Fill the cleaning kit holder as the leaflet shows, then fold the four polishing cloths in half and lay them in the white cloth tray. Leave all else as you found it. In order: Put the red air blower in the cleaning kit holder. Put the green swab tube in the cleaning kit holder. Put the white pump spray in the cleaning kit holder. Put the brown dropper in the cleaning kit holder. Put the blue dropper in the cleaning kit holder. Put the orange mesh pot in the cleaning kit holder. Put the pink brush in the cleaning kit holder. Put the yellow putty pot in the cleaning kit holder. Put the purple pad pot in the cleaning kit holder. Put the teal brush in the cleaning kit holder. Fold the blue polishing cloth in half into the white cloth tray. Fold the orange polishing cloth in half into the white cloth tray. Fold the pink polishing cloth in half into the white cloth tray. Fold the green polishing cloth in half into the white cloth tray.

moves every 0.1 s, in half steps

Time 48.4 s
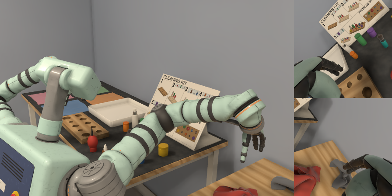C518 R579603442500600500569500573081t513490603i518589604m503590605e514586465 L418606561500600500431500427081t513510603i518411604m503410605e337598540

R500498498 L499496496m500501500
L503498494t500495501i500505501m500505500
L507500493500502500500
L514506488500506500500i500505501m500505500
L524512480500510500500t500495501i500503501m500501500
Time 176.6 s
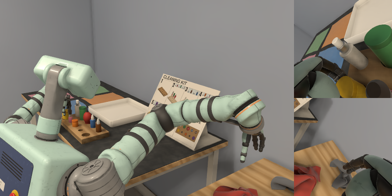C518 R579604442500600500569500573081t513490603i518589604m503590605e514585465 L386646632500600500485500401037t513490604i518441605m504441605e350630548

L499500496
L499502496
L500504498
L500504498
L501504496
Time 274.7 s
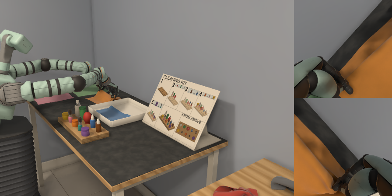C518 R442649711500600500581500559000t510541601i517533602m503549605e404602624 L414650749500600500419500442000t509451598i516470600m504442603e320602744

R498492498 L496492499
R498486498 L496486499
R496478497 L496476497
R496468497 L496466497
R498456498 L497454495
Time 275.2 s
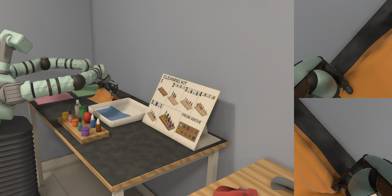C518 R442644711500600500581500558000t510541601i517533602m503549605e404600624 L414644750500600500419500442000t509451598i516470600m504442603e319600744

R498448498 L497446495
R498442500 L496440497
R496440497 L496436497
R491436494 L491438492
R486440489 L484440487
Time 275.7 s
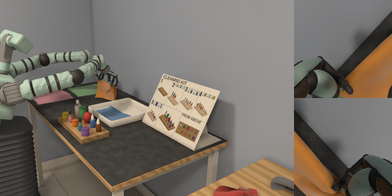C518 R441628711500600500581500559000t510541601i517533602m503549605e403593625 L413628748500600500419500442000t509451598i516470600m504442603e319592743

R475448479e501470484 L471446481e487468504
R464458471 L460458473
R455470466 L453470467
R451478465 L450478463
R449484465 L450484463
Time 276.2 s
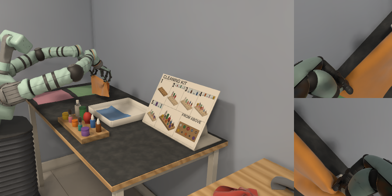C518 R431619703501600501581499558000t510541601i517532602m503549605e405585615 L401619740501600500419501442000t509451598i516470600m504442603e311584748

R450484463 L449486465
R450486463 L450486463
R450486463 L448484462500500502500
R450484463 L448484462
R450486463 L450486463
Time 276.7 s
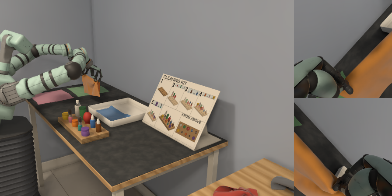C518 R417616693501600501581499558000t510541601i517532602m503549605e405580605 L388616730501600501419501442000t509451598i516470600m504442603e302579751

R453486465 L453486465
R458486470 L457486468
R466490476 L462488471
R471492481 L471492479
R480494486 L480494486
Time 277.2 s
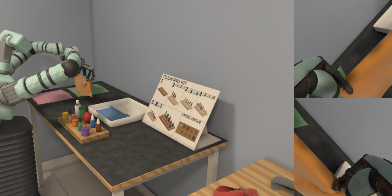C518 R407614686500600500581499559000t510541601i517532602m503549605e404575599 L378614723500600501419501442000t509451598i516470600m504442603e296574752

R487494492 L487494492
hold
hold
hold
R498496498
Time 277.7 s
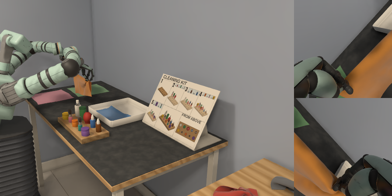C518 R407613686500600500581500559000t510541601i517532602m503549605e404575599 L377613723500600500419500442000t509451598i516470600m504442603e296574751

hold
hold
hold
hold
hold
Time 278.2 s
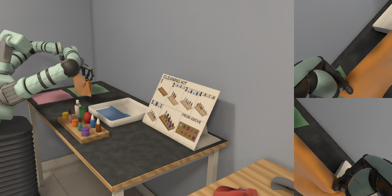C518 R407613686500600500581500559000t510541601i517532602m503549605e404575598 L377613723500600500419500442000t509451598i516470600m504442603e296574751

hold
hold
hold
hold
hold
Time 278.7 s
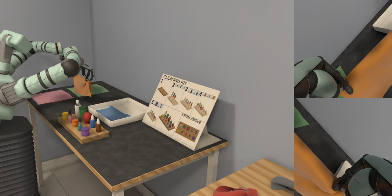C518 R407613686500600500581500559000t510541601i517532602m503549605e404575598 L377613723500600500419500442000t509451598i516470600m504442603e296574751

hold
hold
hold
hold
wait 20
B500498500
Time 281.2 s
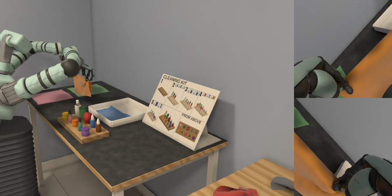C518 R407613686500600500581500559000t510541601i517532601m503549605e404575598 L377613723500600500419500442000t509451597i516470600m504442603e296574751

B499490500
B498479500
B497468500
B496457500
B496449501
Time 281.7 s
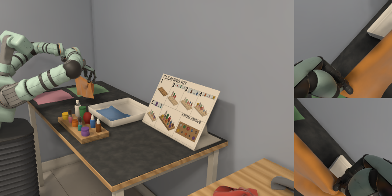C518 R413613674500600500581500558000t510541601i517532601m503549605e411575586 L384613711500600500419500442000t509451597i516470600m504442603e303574739

B496443501
B495439500
B494437500
B494438501
B495440501
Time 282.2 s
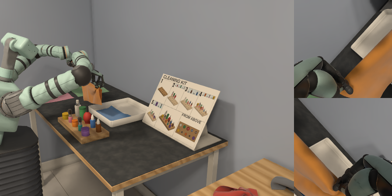C518 R430613645500600500581500559000t510541601i517532601m503549605e428575558 L401613682500600500419500441000t509451597i516470600m504442603e319574710

B495445500
B496453500
B497461500
B497472500
B498483500
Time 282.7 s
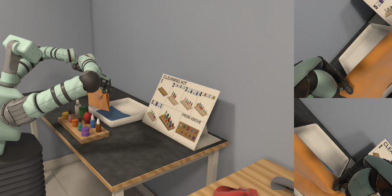C518 R443614623500600500581500559000t510541601i517532601m503549605e440575537 L413613660500600501419500441000t509451597i516470600m504442603e331574690

hold
hold
hold
hold
hold
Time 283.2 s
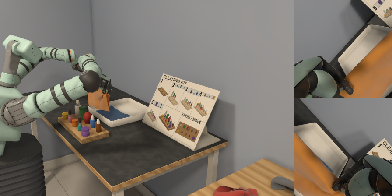C518 R443613623500600500581500559000t510541601i517532601m503549605e441575535 L413613660500600500419500441000t509451597i516470600m504442603e332574688

hold
hold
hold
hold
hold
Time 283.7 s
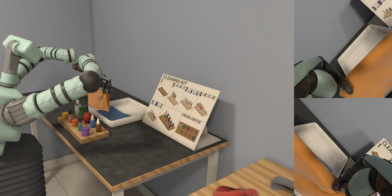C518 R443613623500600500581500559000t510541601i517532601m503549605e441575535 L413613660500600500419500441000t509451597i516470600m504442603e332574688

hold
hold
hold
hold
hold
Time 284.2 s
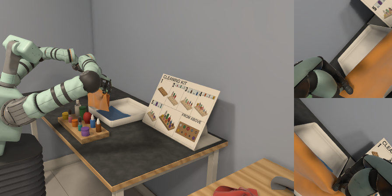C518 R443613623500600500581500559000t510541601i517532601m503549605e441575535 L413613660500600500419500441000t509451597i516470600m504442603e332574688

hold
hold
hold
hold
hold
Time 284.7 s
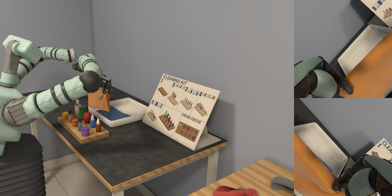C518 R443613623500600500581500559000t510541601i517532601m503549605e441575535 L413613660500600500419500441000t509451597i516470600m504442603e332574688

hold
hold
hold
hold
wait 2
R494498497 L494498497
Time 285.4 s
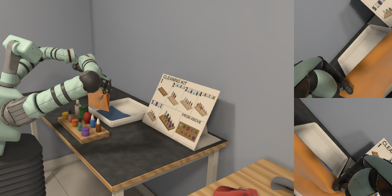C518 R443613623500600500581500559000t510541601i517532601m503549605e441575535 L413613660500600500419500441000t509451597i516470600m504442603e332574688

R491500494 L491500494
R487504492 L487504492
R482506489 L481506491
R476512488 L476512488
R472518487 L472518485
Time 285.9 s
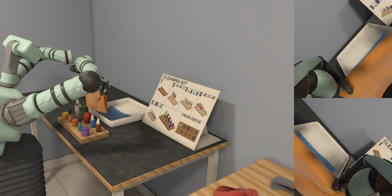C518 R439616621500600500581500559000t510541601i517532601m503549605e441574534 L410616658500600500419500441000t509451597i516470600m504442603e330574689

R476524488 L478524488
R483530491 L485530491
R496532497 L498532500
R509530506 L511530508
R520522514498500502500 L520522514498502502500
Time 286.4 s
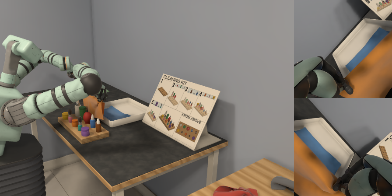C518 R437624620500600500581500559000t510541601i517532601m503549605e443578534 L408625657500600500419500441000t509451597i516470600m504442603e330577690

R525514519497500504500 L525514519497502504500
R529510521 L529510521
R529508521500500502500 L529506521498498502500
R529506521498500502500 L529506521
R531506522 L529506521500500502500
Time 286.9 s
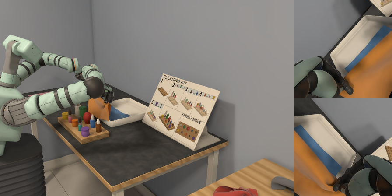C518 R446628626497600497581504559000t510541601i517532601m503549605e444582539 L416628663497600498419496441000t509451597i516470600m504442603e334582690

R529510521500500502500 L529508521
R529512519500500502500 L529512519498500502500
R527514519498500502500 L527516519498500502500
R526518517498500502500 L525518519498500502500
R522522516500500502500 L524522516498500502500
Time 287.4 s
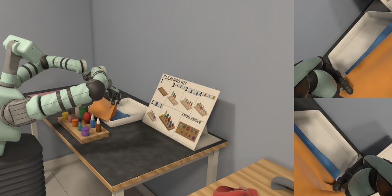C518 R454633632494600495581507559000t510541601i517532601m503549605e444587545 L424633669494600496419492442000t509451597i516470600m504442603e340586690

R520524516499500504500 L522524514500500502500
R522524516 L520524516500500502500
R522524514498500502500 L520524516498500502500
R522524516497500504500 L522524516498500502500
R522524516 L522524514497500504500
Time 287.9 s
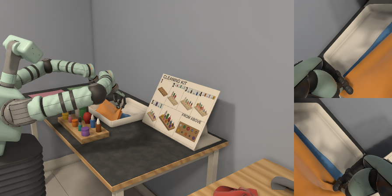C518 R460641637491599493580512558000t510541601i517532601m503549605e444593550 L431641673491599494419489442000t509451597i516470600m504442603e345592688

R522526514498500502500 L522524514
R522524516 L522524514500500502500
R522524516500500502500 L522524516498500502500
R520524514500500502500 L522524516498500502500
R520522516500500502500 L520524516
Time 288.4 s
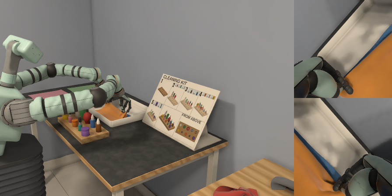C518 R467648641488599491580515558000t510541601i517532601m503549606e443599556 L437649678488599491420485442000t509451597i516470600m504442603e350598685

R522522514 L520522516500500500500
R516518511500500500500 L518516513
R513512508 L513512508
R509506506 L507506505
R503502505 L504502503
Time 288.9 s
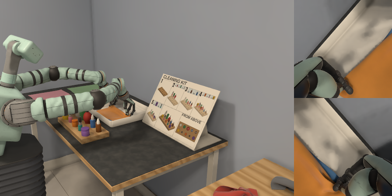C518 R472654645487599490580516558000t510541601i517532601m503549606e441603562 L442654682487599491420484442000t509451597i516470600m504442603e354602683

hold
hold
hold
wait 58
R497494495 L496494497
R495488495500500498500 L496488497
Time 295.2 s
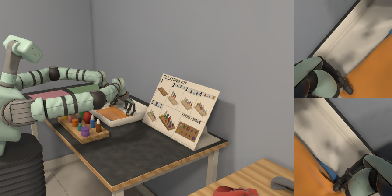C518 R472654645487599491580516558000t510541601i517532601m503549606e441603562 L442654682487599491420484442000t509451597i516470600m504442603e354602683

R493480495 L493480495502500498500
R491474492502502498500 L489474492
R488464490503500496500 L488466490503500496500
R484458487503500496500 L486458487503500496500
R482456485503500496500 L482454487503500496500
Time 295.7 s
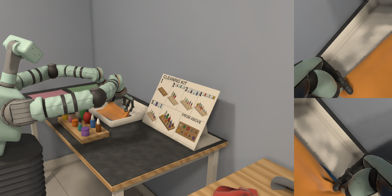C518 R470646643490599493581512558000t510541601i517532601m503549606e442599558 L440646680490599493419488442000t509451597i516470600m504442603e352598684

R482454485503500496500 L482454487503500496500
R480454486503500496500 L482454485503500496500
R480456484503500496500 L480456484503500496500
R480456484501500496500 L478456484
R478456486501500496500e497474491 L478456484502500498500
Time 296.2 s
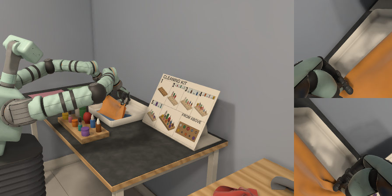C518 R465635639494600495581508558000t510541601i517532601m503549606e443592552 L435635676494600496419492442000t509451597i516470600m504442603e347591686

R478456484e496470487 L478458484503500496500
R478456484502500498500e498478489 L478456484
R478456484503500496500 L478456484502500498500
R478456484503500496500 L480456484503500496500
R482454487 L482454487503500496500
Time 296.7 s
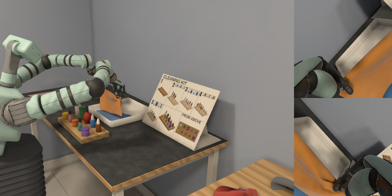C518 R460623635498600498581503558000t510541601i517532601m503549606e443584547 L430623672497600498419497442000t509451597i516470600m504442603e342584687

R484454489502500498500 L482454489
R484456489503500496500 L484454489502500498500
R486456489 L488456490
R489462492500500498500 L489462492500500498500
R491470494 L491470492500500498500
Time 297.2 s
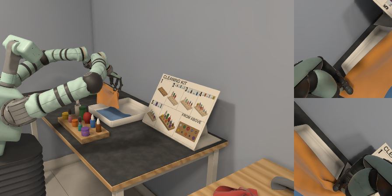C518 R456612633500600500581500558000t510541601i517532601m503549606e441578545 L427612670499600500419499441000t509451597i516470600m504442603e339578687

R493480495 L493478495
R496486497 L494486497
R496492497
L498496498
R498496498
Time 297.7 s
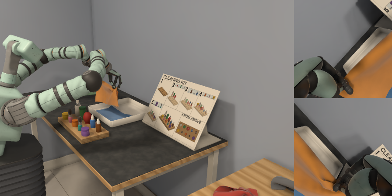C518 R455609633500600499581500558000t510541601i517532601m503549606e441577544 L426609669499600500419500441000t509451597i516470600m504442603e339577686

hold
hold
R498498500500500498500 L498496498500500498500
hold
hold
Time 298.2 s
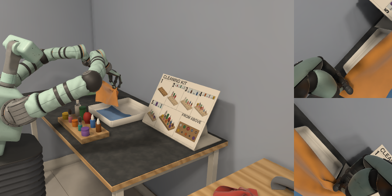C518 R455609633501600500581500558000t510541601i517532601m503549606e441577545 L426609669500600500419500441000t509451597i516470600m504442603e339577686

hold
R498496498
hold
B500499500
B499494500
B498486500
R499496492502500500500 B498477500
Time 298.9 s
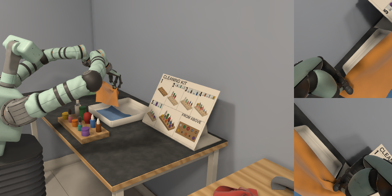C518 R456609631501600499581500558000t510541601i517532601m503549606e442577542 L427609668500600499419500441000t509451597i516470600m504442603e340577684

B497468500
R503498492 B495460500
L501496496502500500500 B495453500
B494447499
B493441499
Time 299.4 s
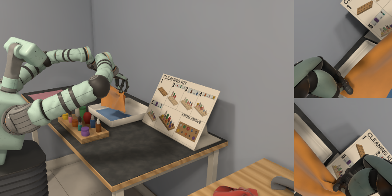C518 R468609610501600500581499558000t510541601i517532601m503549606e454577521 L439609647500600500419500442000t509451597i516470600m504442603e352577663

B493437500
B493434500
B493433500
B493434500
B493435499
